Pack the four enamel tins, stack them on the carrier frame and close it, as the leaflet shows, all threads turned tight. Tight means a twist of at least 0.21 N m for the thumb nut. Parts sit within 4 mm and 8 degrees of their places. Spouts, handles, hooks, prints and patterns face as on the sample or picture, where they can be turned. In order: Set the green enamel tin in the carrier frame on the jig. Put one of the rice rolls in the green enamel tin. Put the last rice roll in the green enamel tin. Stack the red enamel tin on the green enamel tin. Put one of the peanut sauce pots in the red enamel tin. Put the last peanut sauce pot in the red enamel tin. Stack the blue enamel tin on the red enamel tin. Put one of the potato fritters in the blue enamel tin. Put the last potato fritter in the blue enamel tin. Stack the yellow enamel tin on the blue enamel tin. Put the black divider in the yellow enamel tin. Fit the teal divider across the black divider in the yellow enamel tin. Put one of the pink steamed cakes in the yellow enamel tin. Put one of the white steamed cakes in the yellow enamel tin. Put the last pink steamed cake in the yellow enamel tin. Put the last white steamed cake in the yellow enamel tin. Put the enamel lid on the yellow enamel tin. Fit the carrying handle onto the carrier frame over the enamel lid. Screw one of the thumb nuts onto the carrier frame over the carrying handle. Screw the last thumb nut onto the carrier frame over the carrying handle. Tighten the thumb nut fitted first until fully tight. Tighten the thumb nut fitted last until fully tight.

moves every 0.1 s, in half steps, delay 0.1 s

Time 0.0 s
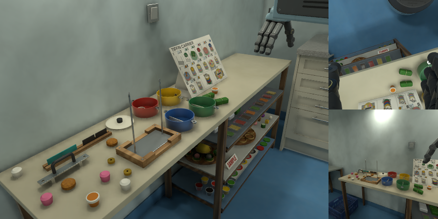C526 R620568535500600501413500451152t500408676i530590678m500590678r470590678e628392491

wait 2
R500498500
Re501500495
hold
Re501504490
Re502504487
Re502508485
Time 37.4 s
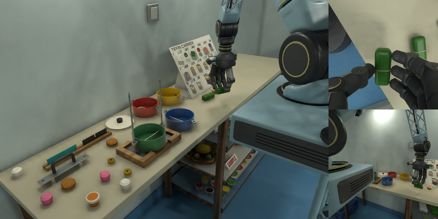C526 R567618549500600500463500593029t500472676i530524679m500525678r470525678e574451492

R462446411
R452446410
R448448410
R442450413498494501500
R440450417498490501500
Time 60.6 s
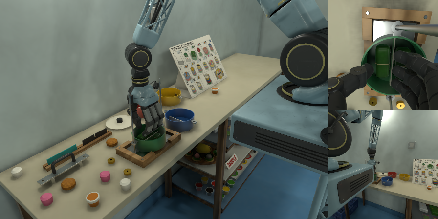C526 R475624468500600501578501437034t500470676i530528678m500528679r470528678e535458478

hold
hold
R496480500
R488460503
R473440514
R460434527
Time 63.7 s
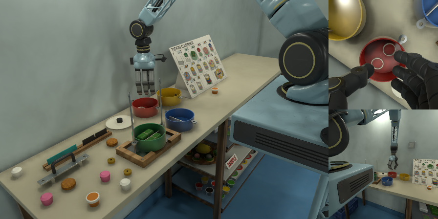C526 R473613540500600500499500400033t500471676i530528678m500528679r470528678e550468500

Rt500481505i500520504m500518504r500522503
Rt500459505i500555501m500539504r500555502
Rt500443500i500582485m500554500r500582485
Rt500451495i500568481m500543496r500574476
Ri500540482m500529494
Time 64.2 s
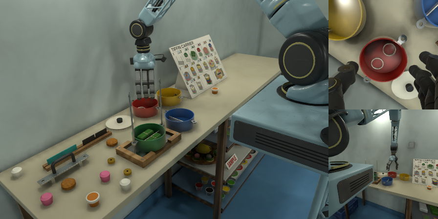C526 R473613539500600500499500400118t500430682i530591677m500571683r470592678e550468500

Rt500485495i500516489m500513496r500520486
Ri500510493r500508493
Ri500508495
R496510500t500502499i500507495m500496500
R490530499t500505500i500504497m500495500
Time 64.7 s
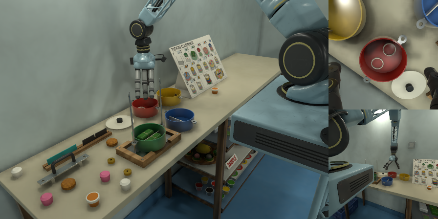C526 R473613540500600500499500400152t500407676i530622659m500590678r470624657e550468500

R483554499m500495500
R483568499t500501500m500499500
R487570498502502499500t500502501i500498502m500495502r500496504
R495562499t500500499i500499500m500499500r500500501
R499548498t500501500m500498500
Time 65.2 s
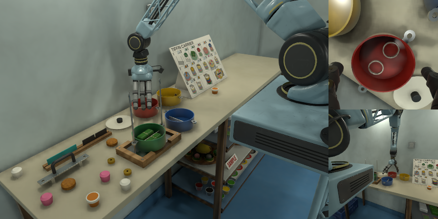C526 R470628539501600500499500400148t500412677i530624658m500583679r470624658e543476504

R501536502t500502500i500498502m500497500r500497502
R501522502t500500499i500503497m500502499r500501499
Ri500503497r500503497
Ri500505496r500503497
Ri500503497r500505496
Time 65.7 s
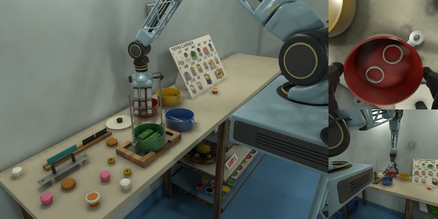C526 R470635539500600500499500400147t500413676i530620662m500584678r470621660e540481506

hold
Rt500505500i500504496m500496500r500505496
Rt500506500m500495500
Rm500495500
Rt500504500m500495500
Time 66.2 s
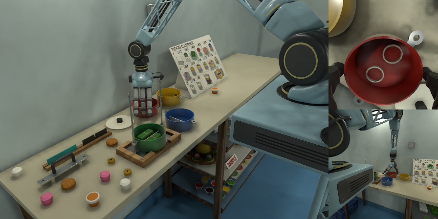C526 R470635539500600500499500400138t500418676i530619662m500579678r470624657e540481506

Rm500495500
Rt500502500m500495500
Rt500503500m500495500
Rt500503500m500501500
Rt500499500m500499500
Rt500504501i500504497m500491501r500498502
Rt500508502i500500499m500482502r500494505
Rt500513503i500495504m500479502r500493506
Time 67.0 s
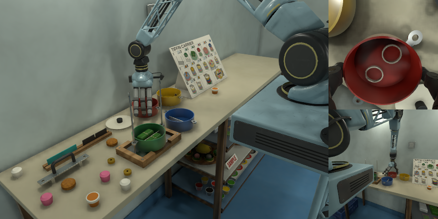C526 R470635539500600500499500400129t500421676i530621661m500573678r470624657e540481506

Ri500492506m500481502r500492506
Rt500515502i500492506m500480501r500492506
Rt500514502i500492506r500492506
Ri500492505r500492505
Ri500492505m500478502r500492505
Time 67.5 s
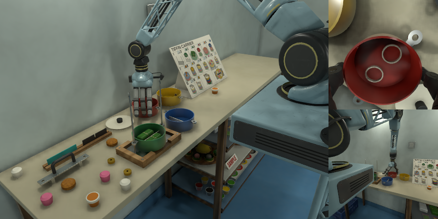C526 R470634539500600500499500400126t500423676i530611668m500573678r470612667e540481506

R500490500i500493504r500492505
R500470500i500493504r500492505
R499442498500504500500i500494503r500492505
R501416497500512500500
R502402492500522500500i500496502
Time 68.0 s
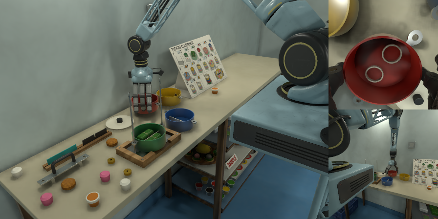C526 R470627539500600500497500400126t500423676i530600674m500573678r470601674e542477504

R504394484500528500500i500496502
R503394475498534501500
R504396465498536501500
R507404458499538498500
R508410451499538498500
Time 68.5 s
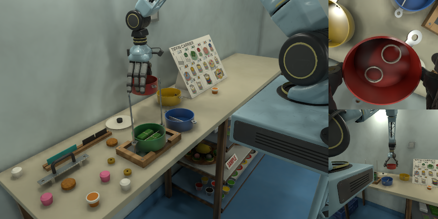C526 R471601533499600500469500405126t500422676i530596676m500572678r470599675e549460492

R509418445499538498500
R511424442499538498500
R511430437499538498500
R509434434499538498500
R511438433500536500500
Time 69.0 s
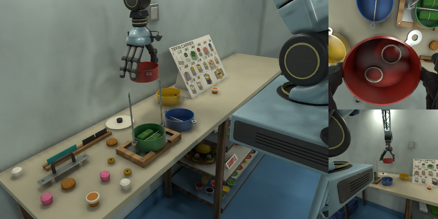C526 R474581518500600500439500421126t500422676i530596676m500572678r470599675e554445474

R513444429500536500500
R514448426499538498500
R511452423497538499500
R512458420497538499500
R515462416499536498500
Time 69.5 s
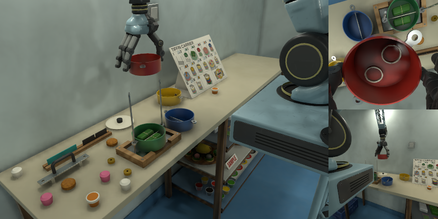C526 R476568501499600500418500443126t500422676i530596676m500572678r470599675e561435456

R514468412499536498500
R514472407500538500500
R517480405500538500500
R519490400499536498500
R516506404497534499500
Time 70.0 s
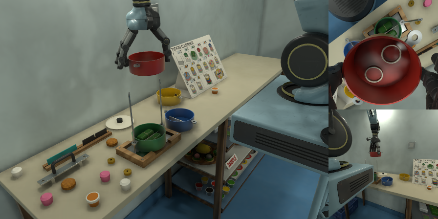C526 R481561475499600501403499478126t500422676i530596676m500572678r470599675e568428439

R514520412497530499500
R513534429497526499500
R508548448500524500500
R504556467500518500500
R502558485499512498500
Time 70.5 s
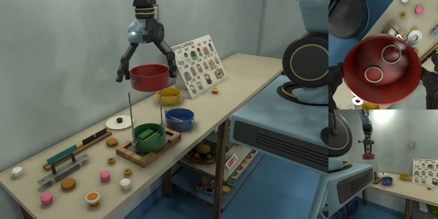C526 R484569457499600500400499503126t500422676i530596676m500572678r470599675e570426432

R502550496497506499500
R500538500
R500522500
hold
hold
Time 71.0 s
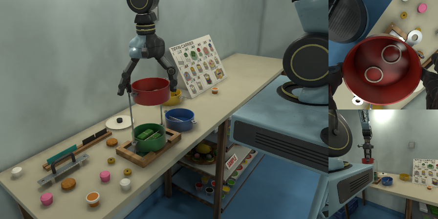C526 R484579455500600499400500507126t500422676i530596676m500572678r470599675e563429437

hold
R499500505
R496500509
R494498513
R493498511501500502500
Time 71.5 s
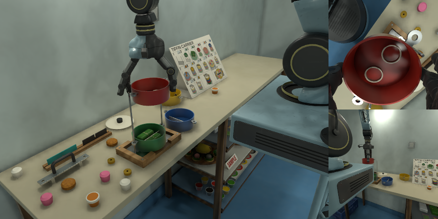C526 R484579457500600499400500507126t500422676i530596676m500572678r470599675e563429437

R493498511
R493500511
R494498513
R493498511
R493498511
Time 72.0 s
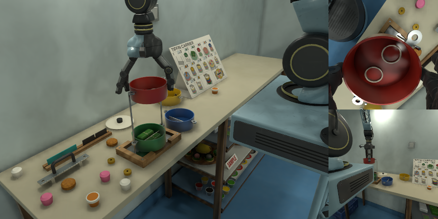C526 R482579460499600499400499507126t500422676i530596676m500572678r470599675e562429439

R493500511
R494500513
R494498513
R493498511
R495500510
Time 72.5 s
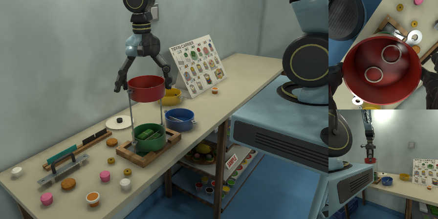C526 R480579463499600499400499507126t500422676i530596676m500572678r470599675e560430440

R495502508
R497504507
R498508504
R498512501
R500520500
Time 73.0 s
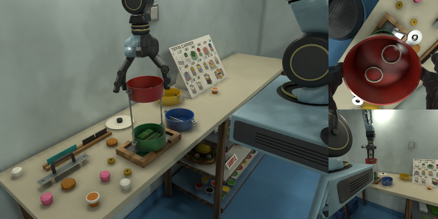C526 R479580465499600499400499507126t500422676i530596676m500572678r470599675e559431442

R500530500
R500550500
R501568502
R503584501
R502586499
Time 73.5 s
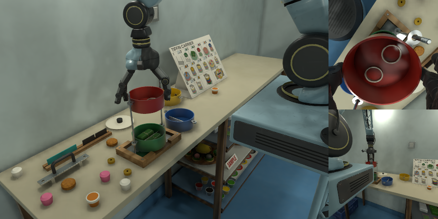C526 R479593465499600499400499507126t500422676i530596676m500572678r470599675e552435446

R500582500
R500574500
R500562500501500502500
R502550499
R502536499
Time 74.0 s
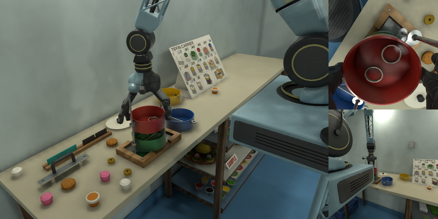C526 R478612465499600499400499507126t500422676i530596676m500572678r470599675e538444453

R503524501
R501512502
hold
hold
hold
R499498498
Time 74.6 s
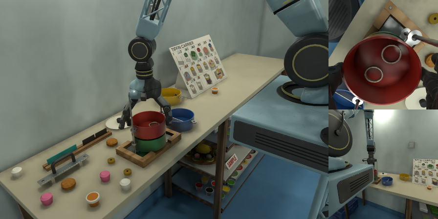C526 R479617465498600499400498507126t500422676i530596676m500572678r470599675e533447455

R497502499
R497504499
R499504498
R502504499
R502504499
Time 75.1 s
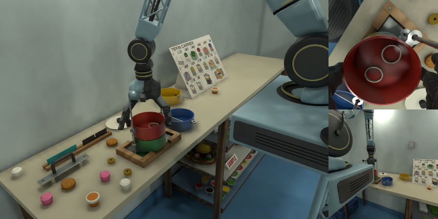C526 R478618464498600499400499507126t500422676i530596676m500572678r470599675e532447455

R500504500
R498504501
R500498500
hold
hold
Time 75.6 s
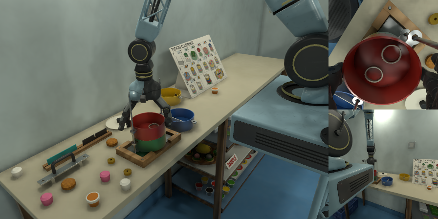C526 R478618464498600499400498507126t500422676i530596676m500572678r470599675e532447455

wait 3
R500500500t500511502i500499500m500483501
Rt500505501m500493501
Rt500499500i500501500m500501500
Ri500501500
Rt500499500
Rt500499500m500500501
Rt500498500m500502500
Rt500494501i500506497m500508500r500506497
Rt500493502i500516491m500511500r500514491
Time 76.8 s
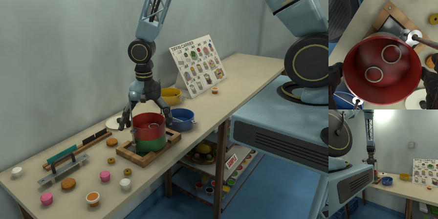C526 R478618464498600499400498507132t500419676i530596676m500575678r470599675e532447455

Rt500490500i500521487m500513500r500519488
Ri500519487m500510500r500517488
Rr500513490
Rt500501500i500509492m500499500r500509492
R500482500t500505500m500493500
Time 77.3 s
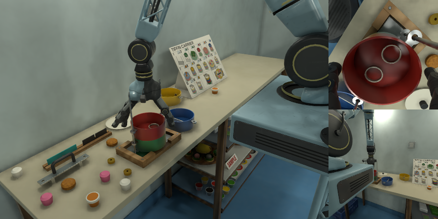C526 R478618464498600499400498507152t500408676i530619662m500591678r470620661e532447455

R500460500t500509500m500490500
R500434500t500510500m500490500
R500418500499502498500t500510500i500501499m500490500
R496414493499504498500t500509500m500490500
R492422484498508501500t500507499m500490499
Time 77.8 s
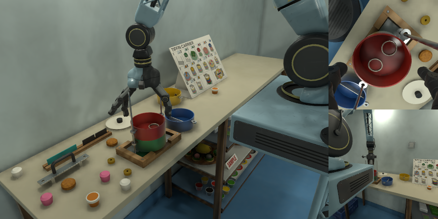C526 R478604464499600499400499508132t500421676i530624657m500576679r470625657e541441451

R482440467497510502500t500506499m500490499
R472456449497512502500t500506500m500489500
R462476430497516502500t500507500m500489500
R452492414497520502500t500508500m500489500
R449510405495520503500t500509500m500488500
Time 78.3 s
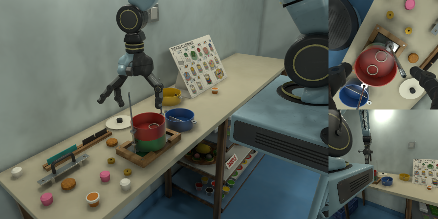C526 R472592452496600498402497519107t500430676i530624657m500560678r470625657e548435443

R448522403495520503500t500509500m500488500
R451530404496522505500t500509500m500488500
R451536404497522507500t500509500m500488500
R452540405497520507500t500509500m500488500
R452544410496518505500t500509500m500495500
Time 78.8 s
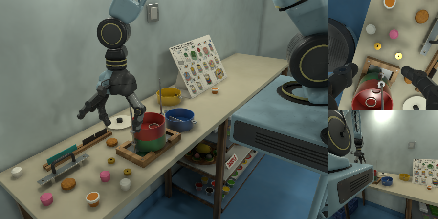C526 R458599427492600495408495538078t500441676i530624657m500543678r470625657e536439434

R453548411496514505500t500509500m500495500
R454550413498510504500t500510500m500496500
R458548420499506503500t500511500
R462546430t500512500
R470542443t500501500m500497500r500500501
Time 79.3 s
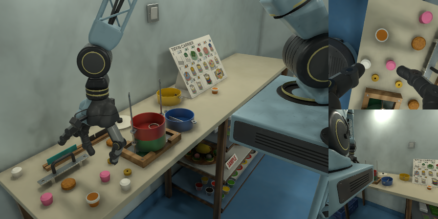C526 R447611405490599494412494547058t500455676i530624657m500535678r470625657e521448422

R476536454t500504499i500497503m500492498r500497503
R482528467t500502500i500501500m500500499r500500501
R488524477t500505500m500502500
R493514485t500501500i500501499m500502501
R497506495t500504499i500497503m500494499r500498501
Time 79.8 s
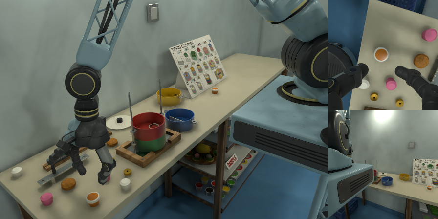C526 R441619395490599494412494547050t500460676i530625657m500533677r470623658e512455415

Rt500502500i500499500m500501501r500501499
hold
Rt500501500i500501499
R501514497t500501500i500503497m500502500
R500532496i500503497
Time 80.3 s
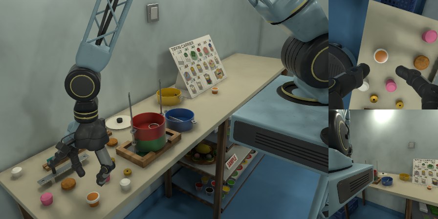C526 R441620395489599494412493547048t500462676i530621661m500534678r470624657e511456414

R500550496i500505496
R501558497501500502500
R502556499i500505496
R500548500
R500536500
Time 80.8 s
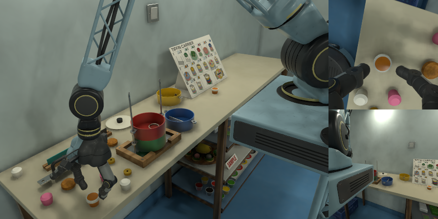C526 R441633394489599494412493547048t500463676i530624658m500534678r470624657e504463412

R500524500
R500514500
hold
hold
hold
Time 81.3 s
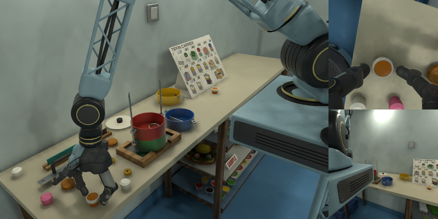C526 R441637394489599494412493547048t500463676i530625657m500534678r470624657e500467411

hold
Rt500501500m500499500
Rt500504500m500495500
Rt500505500
Rt500505500m500495500
Rt500505500m500495500
Rt500505500m500495500
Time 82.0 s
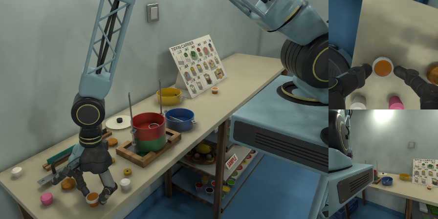C526 R441637394489599494412493547040t500467676i530625657m500530678r470624657e500467411

Rt500505500m500495500
Rt500501500i500499501m500497499r500500501
Rt500502499i500496503m500495498r500495504
Rt500504499i500494505m500494498r500493506
Ri500494505
Ri500492506r500499501
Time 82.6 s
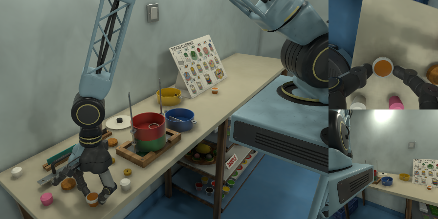C526 R441637394489599494412493547034t500469676i530621660m500527678r470619662e500467411

hold
Ri500494504r500503498
R500484500i500496503
R500462500
R502438499
